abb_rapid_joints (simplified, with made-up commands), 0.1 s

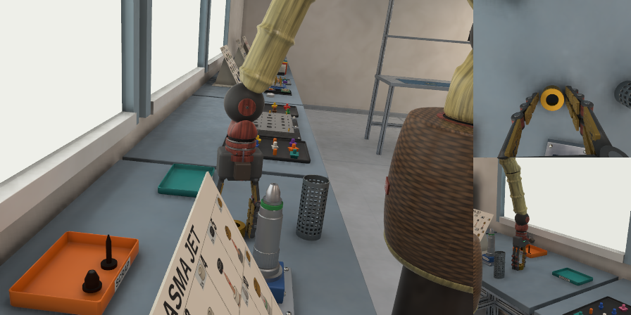R joints -22 34 43 82 0 21 -92, 530 206 22, -1 0 -100, -92 -40 1, 61. Torso joints 347. Camera 349 1022 460, 21 -92 -31, -97 -25 8
MoveAbsJ [-22.3,33.8,43.1,82.4,0.1,20.8,-91.5], v10, fine, tool0;
g_MoveTo 60.5;
Set_torso [346.9];

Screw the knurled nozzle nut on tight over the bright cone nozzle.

MoveAbsJ [-22.3,33.8,43.1,82.4,0.1,20.9,-91.5], v10, fine, tool0;
g_MoveTo 21.4;
